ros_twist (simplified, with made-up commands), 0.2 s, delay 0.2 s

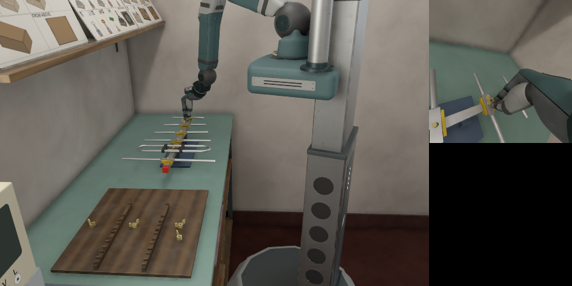R 563 -143 112, 9 14 -99, 86 -51 1, 0, tips 16 38 124, 17 51 125, 7 45 65. Base. Camera -258 1147 623, 43 -82 -39, -89 -46 -3

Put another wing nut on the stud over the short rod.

twist: {linear: {x: -0.014, y: -0.002, z: -0.004}, angular: {x: -0.01, y: 0.00, z: -0.01}}
gripper: {position: 0.000}
thumb: {thumb_x: 0.000, thumb_y: 0.000, thumb_z: 0.000}
index: {index_x: 0.000, index_y: 0.000, index_z: 0.000}
middle: {middle_x: 0.000, middle_y: 0.000, middle_z: 0.000}
cmd_vel: {linear: {x: 0.000, y: 0.000}, angular: {z: 0.00}}
